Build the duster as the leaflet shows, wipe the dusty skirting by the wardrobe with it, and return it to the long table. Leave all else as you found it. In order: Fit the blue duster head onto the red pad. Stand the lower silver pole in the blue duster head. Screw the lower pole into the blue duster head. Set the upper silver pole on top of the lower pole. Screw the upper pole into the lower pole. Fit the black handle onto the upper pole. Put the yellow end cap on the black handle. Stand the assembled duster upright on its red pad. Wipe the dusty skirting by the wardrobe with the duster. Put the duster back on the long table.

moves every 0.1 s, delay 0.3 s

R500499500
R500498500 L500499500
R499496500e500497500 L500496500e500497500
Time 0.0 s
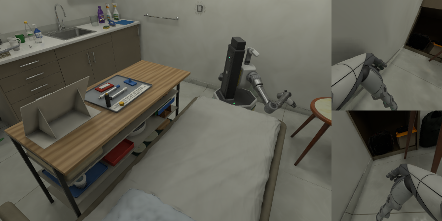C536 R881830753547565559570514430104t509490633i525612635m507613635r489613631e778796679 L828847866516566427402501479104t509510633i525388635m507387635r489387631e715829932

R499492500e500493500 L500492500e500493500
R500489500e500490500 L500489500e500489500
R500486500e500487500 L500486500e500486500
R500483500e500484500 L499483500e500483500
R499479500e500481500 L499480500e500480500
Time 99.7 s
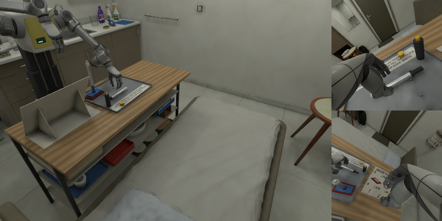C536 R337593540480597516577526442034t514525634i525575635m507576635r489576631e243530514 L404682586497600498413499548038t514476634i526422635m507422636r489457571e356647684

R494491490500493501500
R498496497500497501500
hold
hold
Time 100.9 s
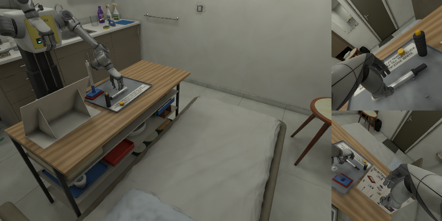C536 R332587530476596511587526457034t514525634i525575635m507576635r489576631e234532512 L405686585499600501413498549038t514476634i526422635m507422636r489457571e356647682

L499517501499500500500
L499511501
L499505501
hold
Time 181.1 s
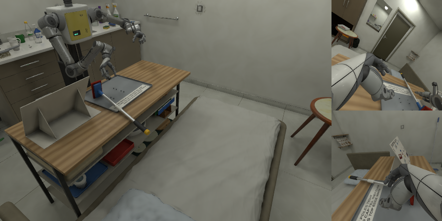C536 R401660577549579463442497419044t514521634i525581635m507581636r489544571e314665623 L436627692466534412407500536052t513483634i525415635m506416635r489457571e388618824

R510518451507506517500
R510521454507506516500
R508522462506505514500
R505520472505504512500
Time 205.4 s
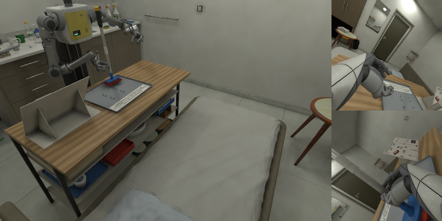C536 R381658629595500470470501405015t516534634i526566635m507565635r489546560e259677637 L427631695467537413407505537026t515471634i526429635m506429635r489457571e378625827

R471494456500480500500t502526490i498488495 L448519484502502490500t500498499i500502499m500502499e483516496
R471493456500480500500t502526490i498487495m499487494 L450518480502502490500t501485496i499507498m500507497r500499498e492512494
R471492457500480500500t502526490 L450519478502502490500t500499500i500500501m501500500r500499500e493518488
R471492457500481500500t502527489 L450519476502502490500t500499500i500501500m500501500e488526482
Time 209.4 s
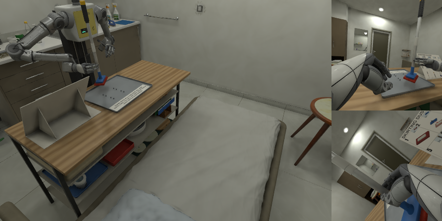C536 R368650616590500544544500410015t516534634i526565635m508565635r489546560e234619608 L368660698491559420422547543012t516463634i525435635m507435635r489457571e340664836

Rt501525491 B492569515
Rt501525491i498489496 B492572516
Rt501525491 B492573516
Rt501525491 B492574516
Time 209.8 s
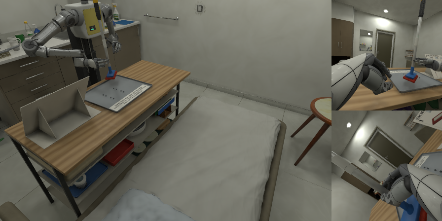C536 R383650644588500547547500412015t516534634i526565635m508565635r489546560e250620631 L380660726494559419421546540012t516463634i525435635m507435635r489457571e346664863

Rt501525491 B492574516
Rt501525491 B491575516
Rt501525491 B492575516
Rt501525491 B492573515
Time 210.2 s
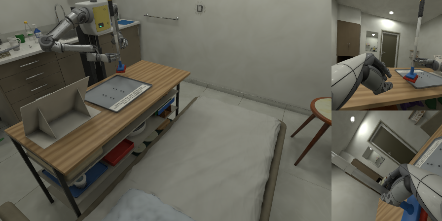C536 R399650677586500551551500414015t516534634i526565635m508565635r489546560e267620658 L392660759498559419419546536012t516463634i525435635m507435635r489457571e352664894

Rt501525491 B492570515
Rt502525491 L500500500 B492568515
Rt502525491 B493564514
Rt502525491 B494562513
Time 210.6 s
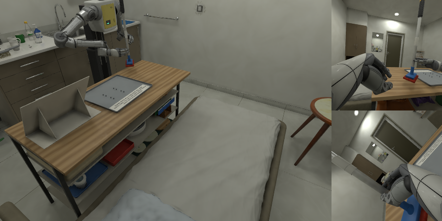C536 R413650711583500555555500417015t516534634i526565635m508565635r489546560e282620686 L402660793502559419417546532012t516463634i525435635m507435635r489457571e356664926

Rt502525491 L499499501 B494557512
Rt502525491 B494552511
Rt502525491 B495547510
Rt502525490 B496541509
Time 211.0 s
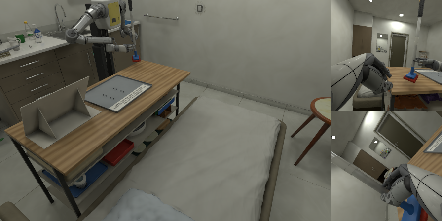C536 R424650741581500558558500419015t516534634i526565635m508565635r489546560e293620709 L410660822505559419416547529012t516463634i525435635m507435635r489457571e358664952

Rt502525490 B496535508
Rt502525490 B497529506
Rt502526490i498488496m498487494 B498523505
Rt502528489i498487495m498486493 B499516504
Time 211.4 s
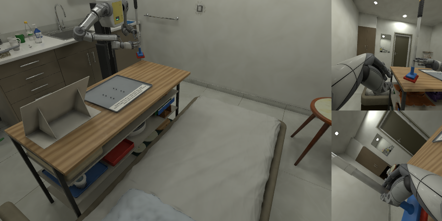C536 R431650762579500561561500421015t516534634i526565635m508565635r489546560e301620726 L414660843507559419415547526012t516463634i525435635m507435635r489457571e359664970

Rt502529489 B499510502
Rt502529489 B501504501
Rt502529488 B509501505
Rt502529488 B522502511
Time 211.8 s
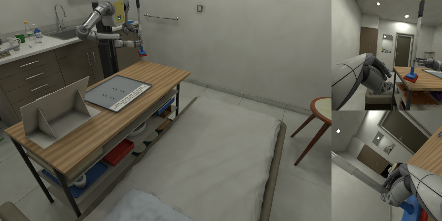C536 R434650772579500562562500421015t516534634i526565635m506565635r489546560e304620733 L417660853508559419415547525012t516463634i525435635m507435635r489457571e360664978

Rt502529488 B536505518
Rt502529488 B547508523
Rt502529488 B555509527
Rt502529488 B561510530
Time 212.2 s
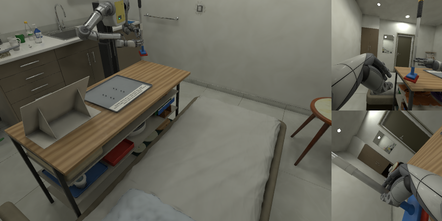C536 R440650773577499563563500423015t516534634i526565635m506565635r489546560e317620731 L421659853511559420415547523012t516463634i525435635m507435635r489457571e365664977

Rt502529488 B562510531
Rt502529488 B560510531
Rt502529489 B556509529
Rt502529489 B548508525
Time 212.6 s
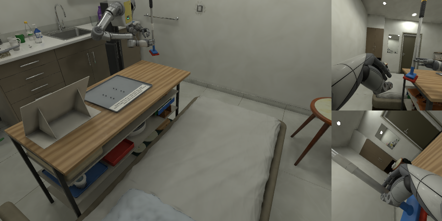C536 R474650780572500570570500428015t516534634i526565635m506565635r489546560e354620727 L448660858517559421413547516012t516463634i525435635m507435635r489457571e381664977

Rt502529489 B538506519
Rt502528489 B526504513
Rt502528489 B513502506
Rt501528489m500487494 B508501504
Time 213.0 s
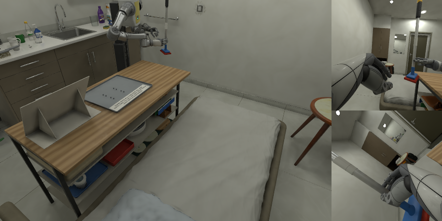C536 R504651788566500575575500434015t516534634i526565635m506565635r489546560e385619726 L472660864523559422412546509012t516463634i525435635m507435635r489457571e394664977

Rt501528489 B514502507
Rt501528489 B528504513
Rt501528489 B541506519
Rt501528489 B551508524
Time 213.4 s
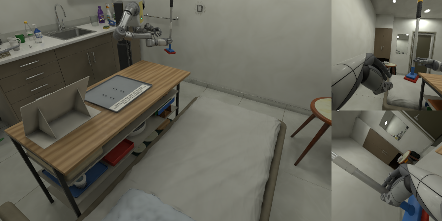C536 R511650791564500577577500436015t516534634i526565635m507565634r489546560e394619726 L477659866525559423412547507012t516463634i525435635m507435635r489457571e397664977

Rt501527490i497488496 B557510528
Rt501527490 B560510529
Rt501527490 B562510530
Rt501526490 B559509529
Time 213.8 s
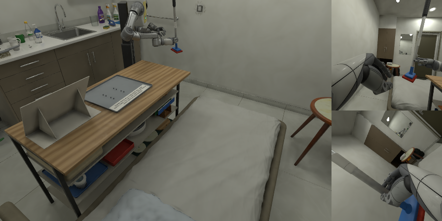C536 R535650799560500580580500440015t516534634i526565635m508565635r489546560e424620728 L497660873529559425411547502012t516463634i525435635m507435635r489457571e411664979

Rt501526490m499487494 B554509526
Rt501526490 B545507522
Rt501526490 B535505517
Rt501526490 B523503511
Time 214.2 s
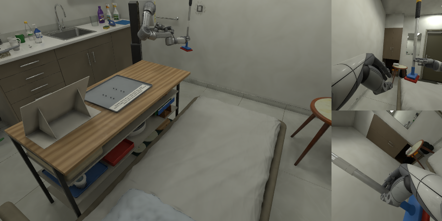C536 R566650814553500585585500447015t516534634i525565635m507565635r489546560e461619733 L522660884535559427412546495012t516463634i525435635m507435635r489457571e427664982

Rt501526490 B510502505
Rt501526490 B508501504
Rt501526490 B517502509
Rt501526490 B531505515
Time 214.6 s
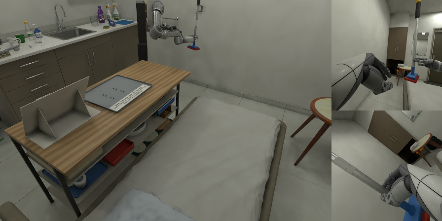C536 R582650823549500587587500451015t516534634i525565635m507565635r489546560e476619736 L535660890538559429412546491012t516463634i525435635m507435635r489457571e433664984

Rt501526490 B543507521
Rt501526490 B553508525
Rt501526490 B559509528
Rt500525491i499488496 B561510530
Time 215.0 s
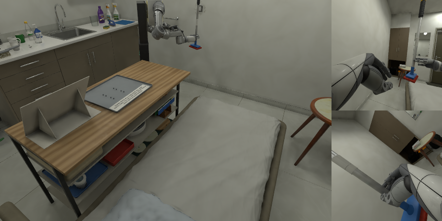C536 R590650828546499589589500454015t516534634i525565635m508565635r489546560e494620741 L541659894541559430413547488012t516463634i525435635m507435635r489457571e441664986

Rt500525491 B560511530
Rt500525491 B557510529
Rt500525491i498489496m498488495 B552508525
Rt500525491 B543506521
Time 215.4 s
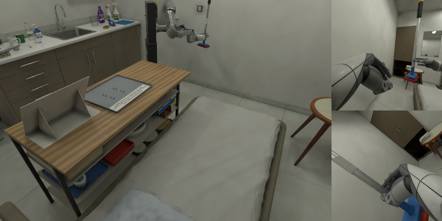C536 R620650848539500592592500461015t516534634i525565635m508565635r489546560e530620752 L566660909547559434414546481012t516463634i525435635m507435635r489457571e457664992

Rt500524491i498490496 B531505516
Rt500525491i498489496 B518503510
Rt500526490m500488494 B509502504
Rt501528489i498486495m500487493 B510502505
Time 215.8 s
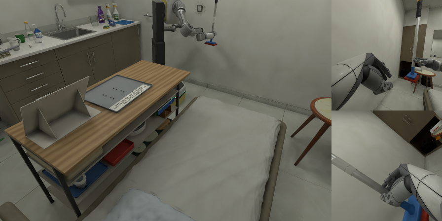C536 R643651865532500595595500468015t516534634i525565635m506565635r489546560e556619762 L584660923551559437415546475012t516463634i525435635m507435635r489457571e467664997

Rt501528489m500486493 B521503511
Rt501529489 B535505517
Rt501529489 B547507522
Rt501529489 B556509527
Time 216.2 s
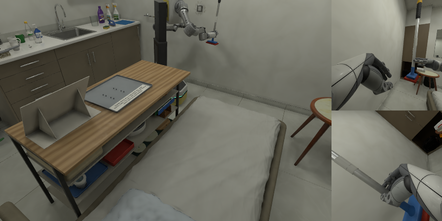C536 R646649870530500595595500470015t516534634i525565635m507565635r489546560e564619766 L586659926553559438416547473012t516463634i525435635m507435635r489457571e471664999

Rt500528489i498487495m499487494 B561510530
Rt500528489 B562510531
Rt500527489 B560510530
Rt500527489i498488495 B555509527
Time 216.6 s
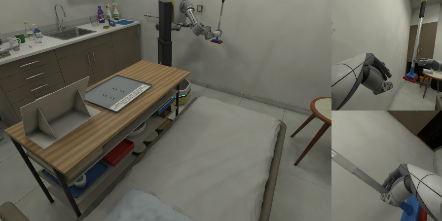C536 R668650889523500597597500477015t516534634i525565635m507565635r489546560e595620781 L604660942556559442418547467012t516463634i525435635m507435635r489457571e484664999

Rt500528489 B548508524
Rt500528489i498487495 B538506519
Rt500530488i498486495m499486493 B526504513
Rt500531488i498485495m499485493 B512502506
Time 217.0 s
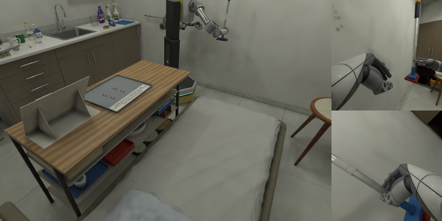C536 R691650915515500599599500485015t516534634i525565635m507565635r489546560e625619799 L623660962561559447421546460012t516463634i525435635m507435635r489457571e496664999

Rt500531488
Rt500530488
Rt500529488i499486494m499486493
Rt500527490i499487495
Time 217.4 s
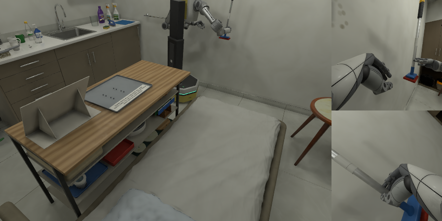C536 R698650925512500599599500488015t516534634i524565635m507565635r489546560e633619805 L629660970563559449422546458012t516463634i525435635m507435635r489457571e499664999

Rt499527490m499487494
Rt499527490i498488496
Rt499527490
Rt499527490
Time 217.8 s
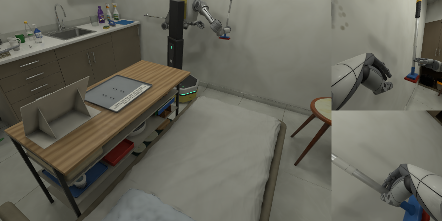C536 R698650924512500599599500488015t516534634i526565635m507565635r489546560e634620805 L628660969563559449422547458012t516463634i525435635m507435635r489457571e500664999

Rt499526490
Rt499526490
Rt499526490
Rt499526490
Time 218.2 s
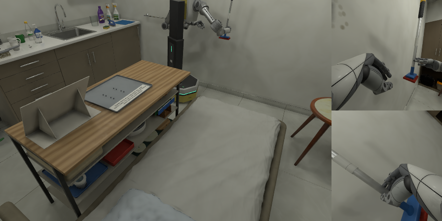C536 R698650924512500599599500488015t516534634i525565635m507565635r489546560e633620805 L628660969563559449422547458012t516463634i525435635m507435635r489457571e500664999

Rt499526490m499488494
Rt499526490
Rt499526490
Rt499526490
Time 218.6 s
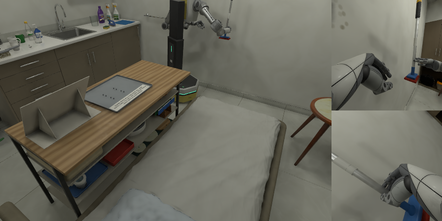C536 R698650924512500599599500488015t516534634i525565635m507565635r489546560e634619805 L629660969563559449422546458012t516463634i525435635m507435635r489457571e500664999

Rt499526490m500487494
Rt499526490
Rt499526490
R498501500t499526490m499488494 L498502500
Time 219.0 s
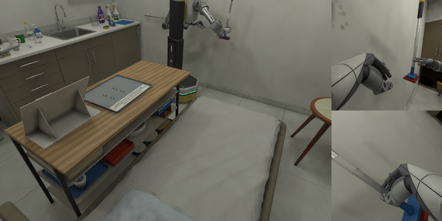C536 R698650924512500599599500488015t516534634i525565635m506565635r489546560e634620805 L629660969563559449422547458012t516463634i525435635m507435635r489457571e500664999

R498504500t498526491i498489496e500506500 L498506500e500506500
R498508501t498525491e501510500 L499509501e501511501
R499511501t498525491e502513500 L499512501e501515502
R499514501t498526491e501515500 L499515501e500516501
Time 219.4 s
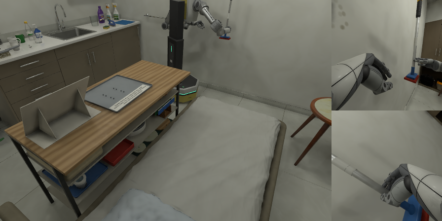C536 R698651924512500599599500488015t516534634i525565635m508565635r489546560e633621805 L628660969563559449422546458012t516463634i525435635m507435635r489457571e499665999

R499517500t498526490e500519500 L498518500e500519500
R498520500t499527490i499488496e499522500 L498521500e499521499
R498523500t498526490e498524501 L498524500e498522498
R498525501t499527489m499487494e498526501 L499526501e498522497
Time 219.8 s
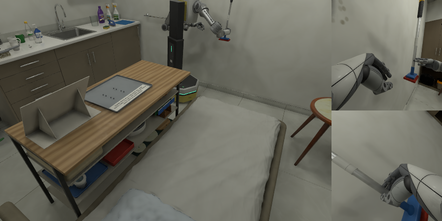C536 R698657924512500599599500488015t516534634i525565635m508565635r489546560e633627805 L629667969563559449422547458012t516463634i525435635m507435635r489457571e500672999

R499523501t499527489e499524501 L499524501e499522498
R499521501t499527490e500522500 L499522501e500521499
R498519500t499527490e500520500 L499520500e500521500
R498519500t499527490m498487494e500520500 L498520500e500521500
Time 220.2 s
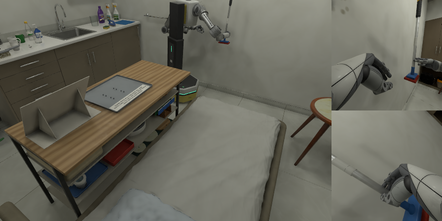C536 R698668924512500599599500488015t516534634i526565635m508565635r489546560e633638805 L628677969563559449422546458012t516463634i525435635m507435635r489457571e499681999

R499519500t499527490e500521500 L498520501e500521500
R499519501t499526490i498489496e501520500 L498520501e500522501
R498519501t499526490m499488494e501520500 L499520500e501522501
R498520500t499526491e500521500 L499521500e500522500
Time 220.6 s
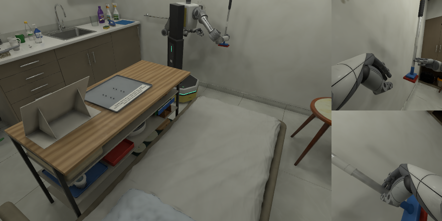C536 R698677924512500599599500488015t516534634i526565635m508565635r489546560e632647805 L628686969563559449422546458012t516463634i525435635m507435635r489457571e499690999

R499519500t499526491e500521500 L499521501e500521500
R499520500t499526491e500522500 L499521501e500521500
R499520501t499526490e500521500 L499521500e500521500
R498520501t499526490e500521500 L499520500e500521500
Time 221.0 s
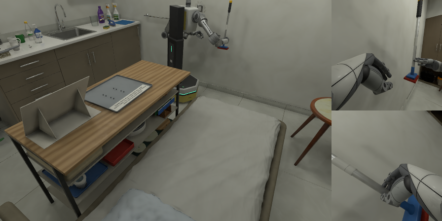C536 R698686924512500599599500488015t516533634i526565635m508565635r489546560e633656805 L628695969563559449422547458012t516463634i525435635m507435635r489457571e499699999

R499518500t499525491e501520500 L498519500e500521500
R499518500t499525491e501520499 L498519501e500522501
R499520500t499526490e501521500 L499522501e500522501
R498520501t499526490e500521500 L499522500e500521500
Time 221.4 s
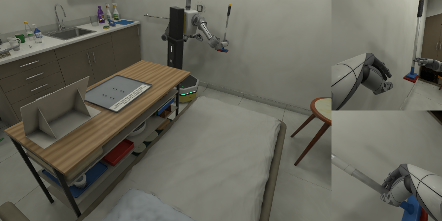C536 R698695925512500599599500488015t516534634i526565635m508565635r489546560e632665805 L629704969563559449422547458012t516463634i525435635m507435635r489457571e499708999

R498520501t499526491e500521500 L499521500e500521500
R499519500t499526490e501520500 L499519500e500521501
R499518500t499526490e501520500 L499519501e501521501
R499520500t499526490e500521500 L499521501e500521500
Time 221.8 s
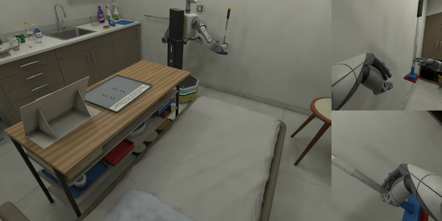C536 R698704925512500599599500488015t516534634i526565635m508565635r489546560e633674805 L628713969563559449422546458012t516463634i525435635m507435635r489457571e499717999

R499520501t499526491e500521500 L498521500e500521500
R499518501t499526491e501520500 L498519500e500521500
R499519500t499526491e500521500 L499520500e500521500
R498521500t499526490m499488495e499522500 L499522501e500521499
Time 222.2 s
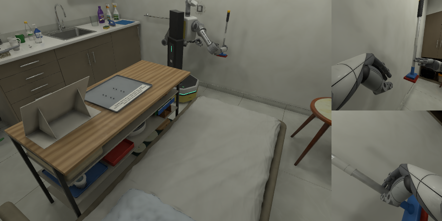C536 R698713924512500599599500488015t516534634i526565635m508565635r489546560e633683805 L628722969563559449422547458012t516463634i525435635m507435635r489457571e499726999

R498520500t499525490e500521500 L499521500e500522500
R499520501t499525491e501521500 L499521500e500522500
R499520501t499525491e501521500 L499521500e500522500
R499519500t499525491e500521500 L499520501e500522501
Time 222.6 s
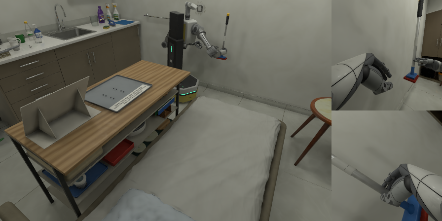C536 R698722924512500599599500488015t516534634i526565635m508565635r489546560e633692805 L628731969563559449422547458012t516463634i525435635m507435635r489457571e499735999

R499519500t499525491e500520499 L499520501e501522501
R499521500t499525491e500522500 L499522500e500522500
R499520501t499525491e500522500 L499522500e500522500
R499520500t499524491i497490496e500522500 L499522500e500522500
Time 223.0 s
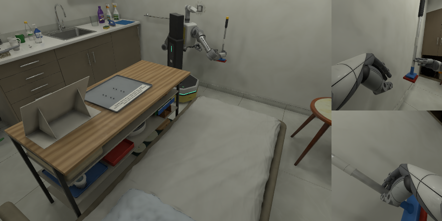C536 R698731924512500599599500488015t516534634i526565635m508565635r489546560e633701805 L628740969563559449422547458012t516463634i525435635m507435635r489457571e499744999

R499520500t499524491e500521500 L499521501e500522500
R499520500t499524491i498490496e501521500 L499521501e500522500
R499518501t500526490i499489496e502519500 L499519500e501522502
R499515501t500527490i498487496m498487494e503517499 L499516500e503522504
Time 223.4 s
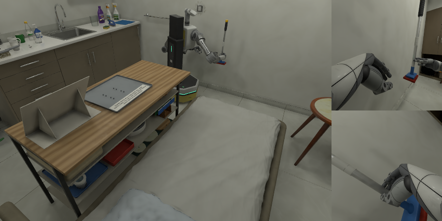C536 R698740924512500599599500488015t516534634i525565635m508565635r489546560e633710805 L628750969563559449422547458012t516463634i525435635m507435635r489457571e499753999

R499512500t500528489i498487495e503514499 L499513500e503519504
R499509500t500528489e501510499 L499510500e502513502
R499505500t500527490e500507500 L499506500e500507500
R499502500t500527490e500503500
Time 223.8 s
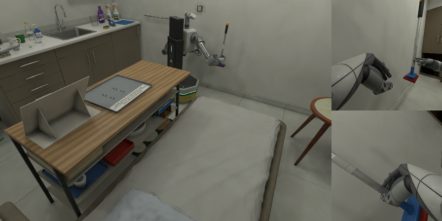C536 R698748925512500599599500488015t516534634i525565635m507565635r489546560e634718805 L628757969563559449422547458012t516463634i525435635m507435635r489457571e500762999

Rt500528489
Rt500528489
Rt500527490
Rt500528489
